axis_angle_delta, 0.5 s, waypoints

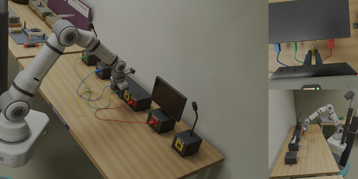R 484 427 54, 21 21 -95, 72 -70 0, 11. Base. Camera 636 -1169 1027, -5 87 -49, 97 17 20

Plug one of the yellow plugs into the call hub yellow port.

position: 1.4 1.4 0.0; rotation: 0.45 -0.02 0.89 0.9; gripper: 0.0
base: 0.0 0.0 0.0
